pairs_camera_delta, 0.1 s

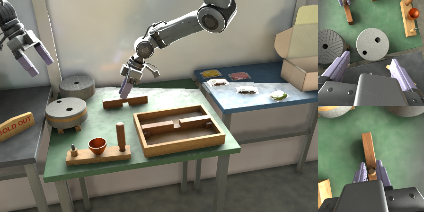R -145 -50 1220, -43 83 36, -24 -49 84, 24. L -412 -139 1053, 50 79 35, -19 50 -85, 94. Base. Camera 1346, -2 -86 -51

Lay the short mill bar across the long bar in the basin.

R: position x=+0 y=+0 z=+0 rotation rx=+0.1 ry=+0.0 rz=+0.0 grip=-17 | L: position x=+0 y=+0 z=+0 | base forward=+0 left=+0 turn_left=+0.0
